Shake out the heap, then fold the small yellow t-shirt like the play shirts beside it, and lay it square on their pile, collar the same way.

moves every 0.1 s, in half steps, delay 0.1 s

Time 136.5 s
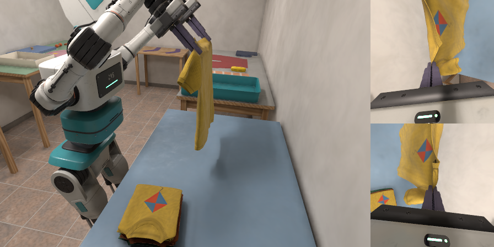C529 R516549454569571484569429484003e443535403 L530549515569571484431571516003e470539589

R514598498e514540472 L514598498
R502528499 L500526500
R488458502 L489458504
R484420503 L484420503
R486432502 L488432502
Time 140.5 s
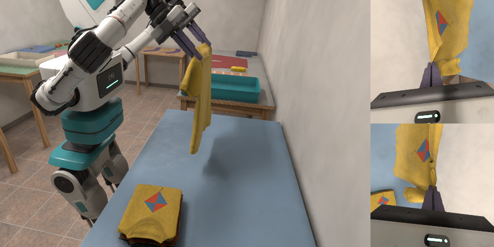C529 R516553454569571484569429484003e443537402 L530553514569570484431571516003e471542590

R545512490499500498500 L545510490499500498500e510502491
R554518486499500496500 L554514486
R551516488 L551512490499500496500
R547514489499500496500 L547510489498500494500
R547514489498500494500 L547512489
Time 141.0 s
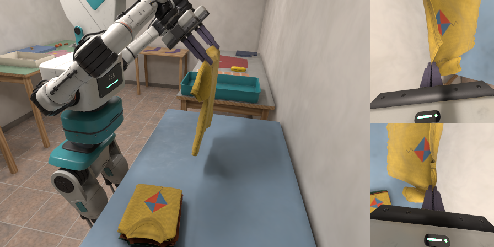C529 R528557451570570483568428484003e447541403 L542556512570569483433572516003e475544587

R547516489 L547514489501500496500
R547516489499500496500 L547514489501500496500
R545516490e508510504 L545512490499500496500
R543514490499500496500 L543514490499500496500
R541514491499500496500 L541512491e509506489
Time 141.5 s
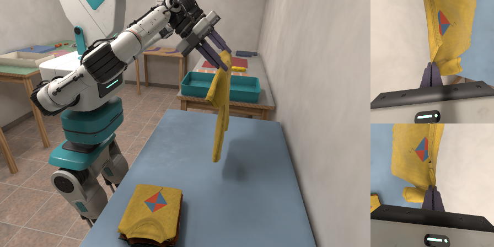C529 R541562448572567482565426484003e450544404 L555560509572567483435574515003e479546582

R539516491499500496500 L541514491499500496500e509504489
R539518490501500496500 L539514491498500494500
R539516491501498496500 L539514491
R541516491 L539516491
R541516491 L541516489
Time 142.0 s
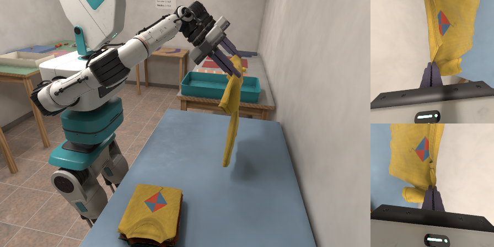C529 R551566446574565483563424485003e453548405 L565563506574565482437576515003e481548579

R541516489 L543516490
R541516489 L543514490
R539516491 L537516492
R535518493 L533518491
R525520494 L526520496
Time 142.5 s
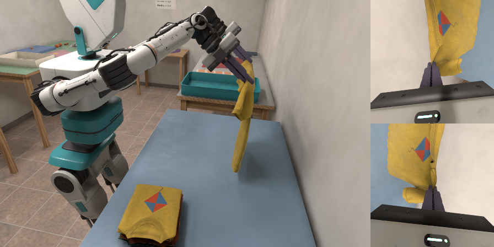C529 R562570443574565483563424485003e457552410 L576568503574565482437576515003e485551573

R513524496 L514522498
R496530501499500503500 L498530501501500502500
R482536504499500504500 L482540504501500504500e497506518
R471544507502500506500e494508477 L469544508502500506500
R463548508502500508500e492506475 L461546509502500508500
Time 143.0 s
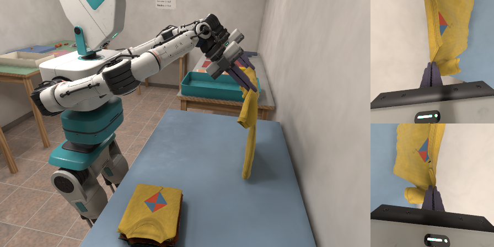C529 R563579443573566483564425485003e458556407 L577577503573566483436575515003e486554575

R459548509502500512500 L459548509502500512500
R457548510502500514500 L459548511502500514500
R455548510503500516500 L455548510503500516500
R453548511505500515500 L451550510505500515500
R451548510504500513500 L449548512504500513500
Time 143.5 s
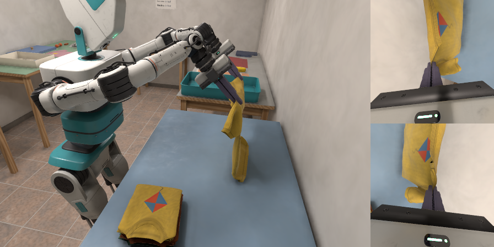C529 R553591445567573484571431483003e457558403 L567589506567573484429568517003e485557580

R449548510502500514500 L447550513502500514500e493506523
R447548513503500516500 L447550513503500516500e492504521
R447548513503500516500 L447550513505500515500
R447550511503500516500 L447550513505500515500
R449550510503500516500 L447550511503500516500
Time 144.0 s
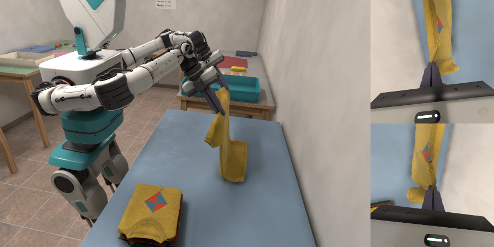C529 R537606449556582487580443481003e455563397 L551604510556582487420558519003e483560587

R449550512503500516500 L447550513504500518500
R449548512504500520500e501512496 L447552513504500520500
R449550510505502522500e501510497 L447552513504500520500
R447550513504500520500 L447550513504500520500
R447550513504500520500 L447552511504500520500
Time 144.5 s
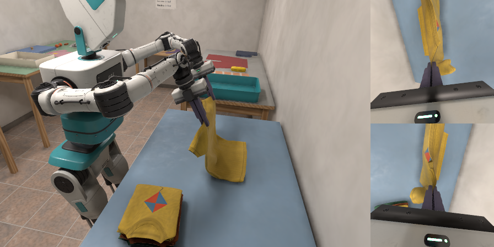C529 R524618452543590490587456479003e455566395 L538616513544589490413545520003e483563590

R447550513504500520500 L447552511504500520500e498508507
R447552513504500520500 L447552513506500519500
R451548512504500520500 L449548512506500519500
R470530505 L469530508502500514500
L490510503
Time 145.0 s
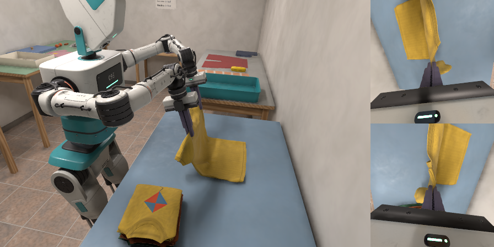C529 R510632455527596494593472478003e456572394 L524630516527596494407528522003e483566592

R500500500501500502500
hold
hold
hold
hold
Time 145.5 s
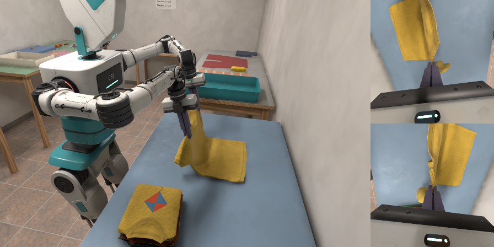C529 R509633455525597494594474477003e456573394 L522632516525597494406526522003e483567592

hold
hold
hold
hold
hold
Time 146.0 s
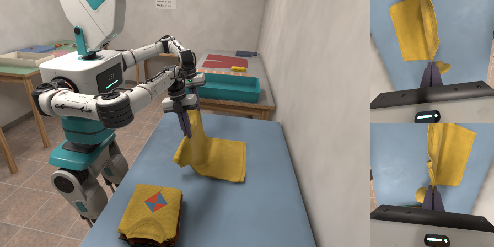C529 R509633455525597494594474478003e456573394 L522632516525597494406526522003e483567592

hold
hold
hold
hold
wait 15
R496500501499492503500 L498500501503508501500
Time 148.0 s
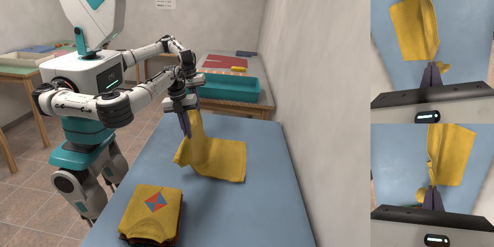C529 R509633455525597494594474478003e456573394 L522632516525597494406526522003e483567592

R492502502497484505500 L494502500505516503500
R488504502498480507500 L490504501506522504500
R488504502498476507500 L489506504506524504500
R486502502496472508500 L489506504506528506500
R484502503496470508500 L486504502506530506500
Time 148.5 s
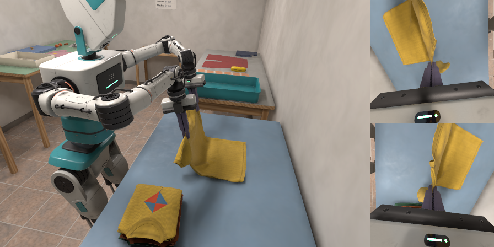C529 R507634456521598496598479495003e456574393 L520632517521598494411522539003e483568592

R485504505497470509500 L486504502506530506500
R486504502497468509500e501496502 L487506504508532506500
R484504503497468509500 L487506504508532506500
R486504502496470508500 L487504504506530506500
R486504502496472508500 L489504504506528506500e501498497
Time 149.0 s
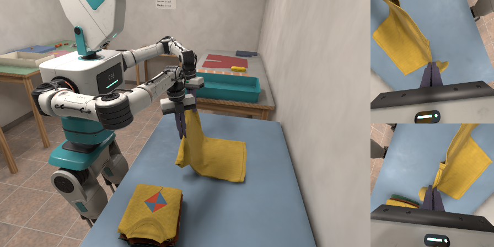C529 R503634457515599498597486522003e456574393 L517634518514599495424514563003e483569592

R486502502496474508500 L489504504506526506500e502492493
R488502502496478508500 L490504503506522504500e503498495
R492502501497482505500 L492502502505518503500e502504499
R496502499499488503500 L496502501503512501500e501500497
hold
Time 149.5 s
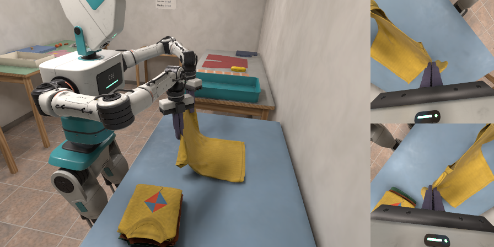C529 R500635457509600498590493543003e456574394 L514635519509600498439507579003e484568591

hold
hold
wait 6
R487516504 L486516502
R475532506 L475532506
R470538505 L471538507
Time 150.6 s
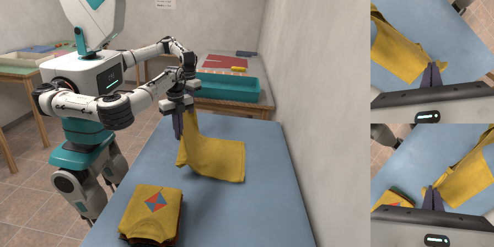C529 R498638458508600498589493545003e456576393 L512637519509600498441507580003e483570592

R471536507 L471536507
R471536507 L471536507
R470534505 L471536507
R473534507 L471534507
R471534507500502500500 L471534507501498502500
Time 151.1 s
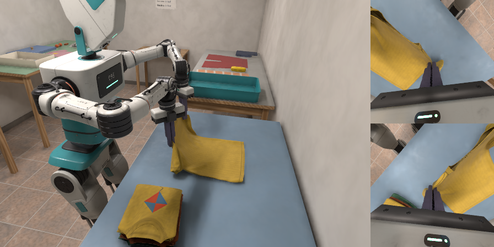C529 R491646460509600498589493545003e455580392 L505646521509600498441507580003e482573595

R470532505500508500500 L473532507500492500500
R470532505503516501500 L473532507498484501500
R473532507503520501500e501512497 L471532507498480501500
R473530507502520499500 L471530507498480501500
R471528507502520499500 L471530507498480501500e497506503
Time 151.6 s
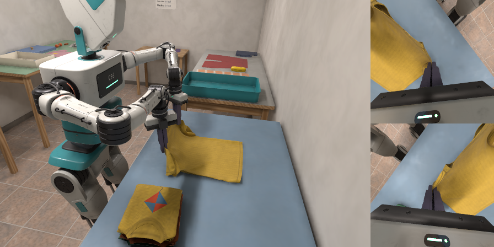C529 R483656461508600498593493535003e455584391 L497655523509600498433508573003e481577598

R470530505501520502500 L473530507499480503500
R474530504500520500500 L475528506498480501500
R475528506502520499500 L475528506498478501500
R475526506502522499500 L474526504498476501500
R477526506502526499500 L477526506498476501500
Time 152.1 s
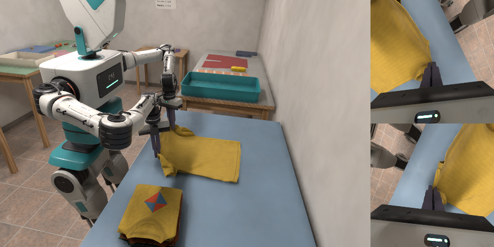C529 R475664463509600498599492515003e455590391 L489664525509600498418508557003e480581599

R478526505504526499500 L478526505497476499500
R478524505504526499500 L478524505497474499500
R480524504501526497500 L480524504497474499500
R482522504501524497500 L483522506497476499500
R490514503502514499500 L489514504498484501500
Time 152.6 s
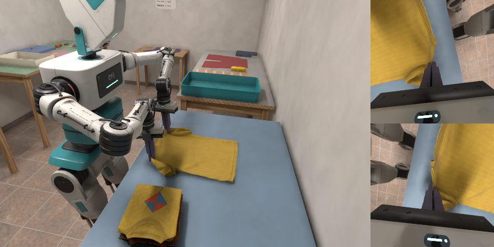C529 R469671465510599498599490492003e455595392 L484670526510599498408510538003e479585600

R496504501
R500500500500502500500
R500500500
hold
hold
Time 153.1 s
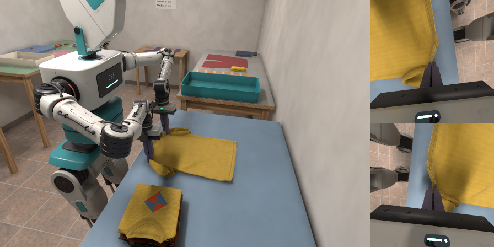C529 R468672465510599498598490485003e455596392 L482672526510599498406510531003e479586600

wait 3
R497500499500500500510 L498500501500500500510
R496500499501500502515 L496500501501500502515
R494498502 L494500502
R494498502501500502523 L494500502501500502523
R492498502501500502500 L492500502501500502500
R492498502499500504509 L492498502501500502510
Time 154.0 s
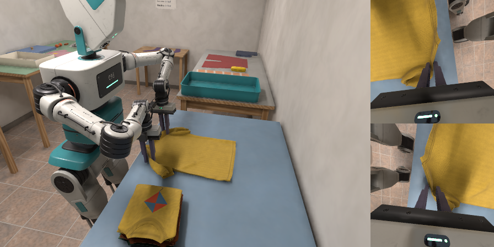C529 R467672465509600498598491485026e455597392 L481672526509600498406509532024e479586600

R492498502 L492496501501500502500
R492496501501500502505 L492496501501500504506
R490488501501500504500 L490488503501500504500
R488478502501500504506 L489478506501500504506
R490466501501500504500 L489468506501500504500
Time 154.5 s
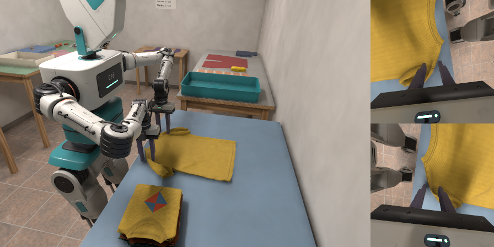C529 R464671466506600499599494485040e455596392 L479670527506600499405506532040e479585601

R491460499501500504500 L493460504501500504500
R498456492501502504500 L501454508501498504500
R503452484501502504500e493466485 L510452511499498504500e484472516
R511448475499502504500 L522450516501498504500
R517446469499504504500 L529446518501496504500
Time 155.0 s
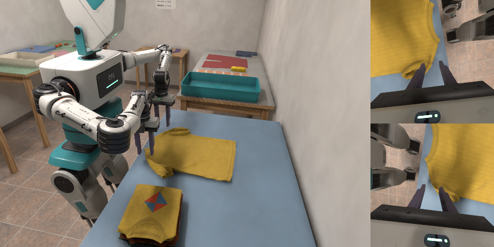C529 R463660464503600500599497485046e454590389 L478659529503600499405503531046e476580604

R522448465501504504500 L534448520501496504500
R524450465501504502500 L537450522501496504500
R528454464 L540454521501496502500
R532458464501504502500 L546458519500496500500
R538460460500506500500 L552460519502496499500
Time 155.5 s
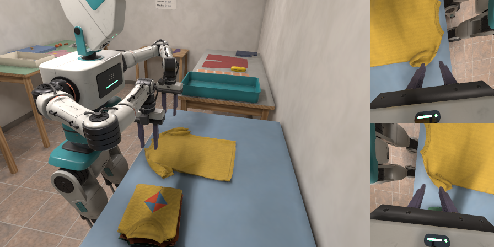C529 R470644454500600500598500481046e447581381 L489644535500600500404500527046e471575608

R543462459 L558462517502496499500
R549466457498504501500 L564464517500496500500
R552470458 L564470517500496500500e506484492
R531482473500502500500 L541482510e504488494
R510494491
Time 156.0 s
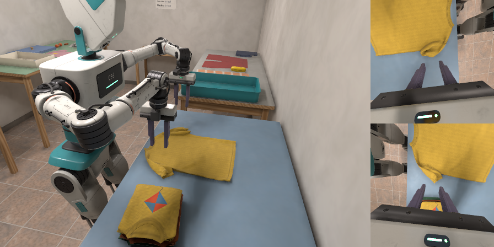C529 R481635444499600500597501477046e445578379 L504635539499600500403499524046e472572607

hold
hold
hold
hold
R501508502500516500500 L500508500500510500497
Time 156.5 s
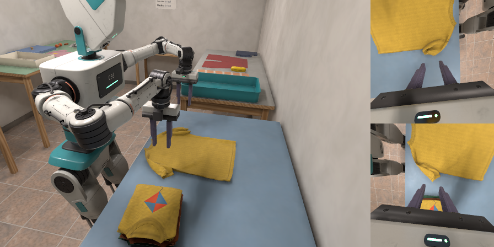C529 R482635442500600500597500477046e444578378 L506634540500600500403500524046e472572607

R501516502500530500496 L501516497500520500500
R501522504500538500500 L503520497500528500500
R503524503500544500494e503504503 L503522497499534498497
R503526503500550500500e503504503 L503524497499538498500
R501528504500554500500e503508503 L503526495500540500500
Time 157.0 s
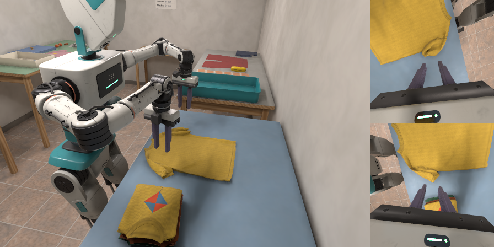C529 R483640443500600500585500447040e445580379 L506639539500600500411500546041e473574606

R501532504500558500500e503508503 L504528494500542500500
R503532503500562500496e503514501 L504530494500544500496
R501532504500564500500e503516501 L503532495500546500500
R502534506500564500500e503512501 L503532495500546500500
R502536506500564500500 L504532494500548500500
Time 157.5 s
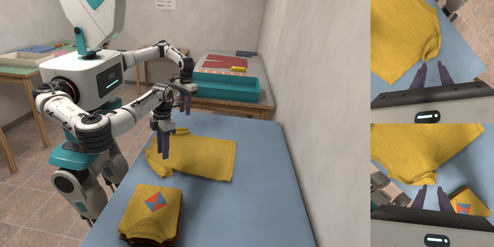C529 R483648444500600500542500409036e445583379 L507647537500600500438500578037e474576605

R503534503500564500497 L505532496500548500496
R503534503500564500500 L504532494499546498500
R501534504500562500500 L503530495499546498500e503504497
R502530506501560497500 L503528495500544500500
R502528506501556497496 L503526497500540500496
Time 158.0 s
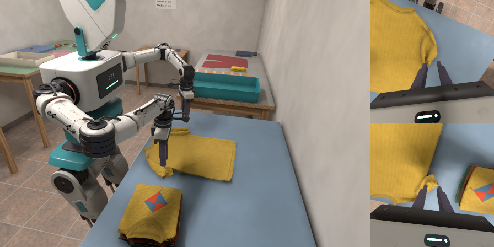C529 R484658445500600500483500401033e447587380 L508656536500600500478500598033e476579604

R503526503500552500500 L503526497500538500500
R501526502500546500500 L503524497500534500500
R501522502500540500500 L503520495498530501500
R501518502500534500500e500502500 L501516496498524501500
R503510501500520500500e500500500 L502510499500514500500
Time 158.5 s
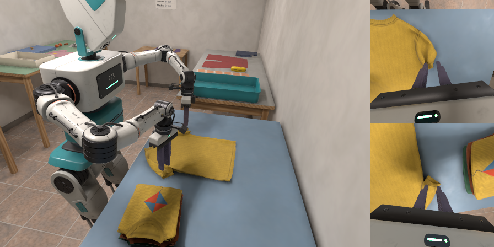C529 R484665446500600500442500418029e447592381 L509662535500600500511500599029e477582602

R501502502500506500497 L500504500499504498497
R500500500 L500500500
L500498500500500500500
hold
R500500500
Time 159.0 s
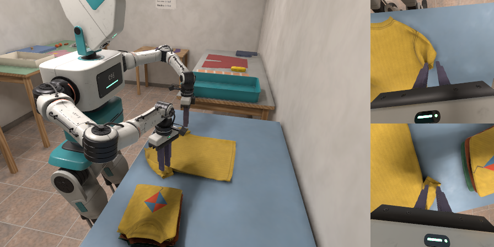C529 R485666446500600500438500422026e447592382 L509663535500600500515500599026e478582602

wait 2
R501510502500500500503 L499510498
R504518505500500500504 L501520496500500500503
R504522505 L501524497
R503520503 L500520500
R501518502 L499518498
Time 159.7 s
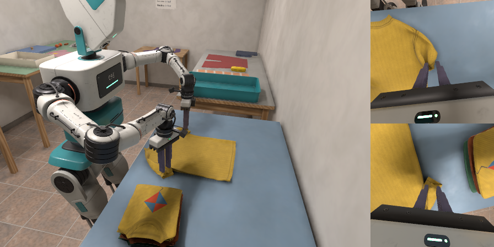C529 R485669447500600500438500422030e448594383 L509667534500600500515500599028e478584601

R501516502 L499516498
R500514500 L500514500
R500512500 L500512500
hold
hold
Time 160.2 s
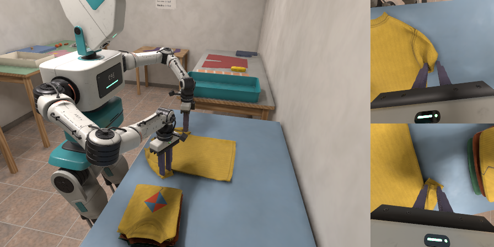C529 R485673447500600500438500422030e448596383 L509671534500600500515500599029e479585601

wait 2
R500502500500500500491 L500500500500500500490
R500502500500500500490 L500500500500500500490
R501502502500500500490 L500500500500500500490
R504500505 L500500500500500500490
R504500505500500500490 L501500502500500500491
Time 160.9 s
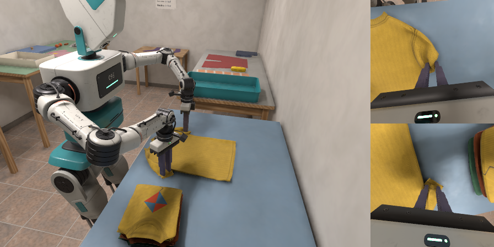C529 R485673448500600500438500422020e448596383 L509671534500600500515500599019e479585601

R504500505500500500490 L501500502500500500491
R506500504500500500490 L501500502500500500491
R504500505500500500490
R501500504 L500500500500500500495
R501502502502500499495
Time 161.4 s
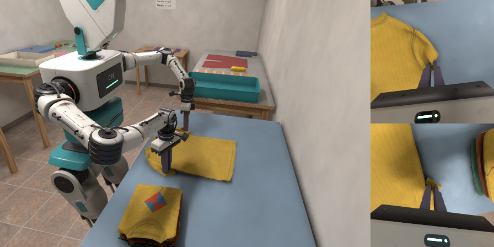C529 R487673449500600500438500422010e449596385 L509671535500600500515500599009e479585601

R500502500502500499495
R500502500500500500500
hold
hold
R500500500500500500490
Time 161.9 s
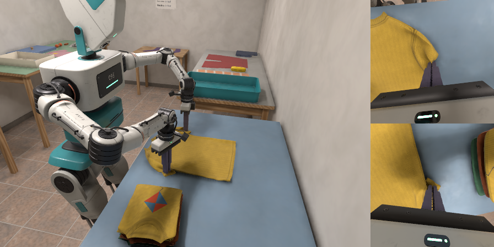C529 R487673449500600500438500422004e449596385 L509671534500600500515500599003e479585601

hold
hold
R497482499500506500500 L501484502500492500500
R496464495500510500500 L499470504500484500500
R494460494500512500500 L498466507500482500500
R492466494500512500500 L497470509500482500500
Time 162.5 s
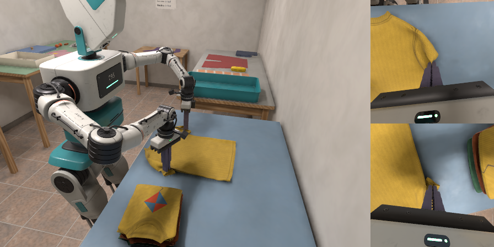C529 R486669449500600500435500424003e449595384 L509668535500600500509500600003e478584602

R491474492500512500500e495478491 L497478511500482500500
R491482492500514500500e492484488 L497486511500480500500
R491492490500516500500 L495494512501476502500
R487500487500520500500 L494500515501472502500
R485502486500522500500 L491504518500470500500
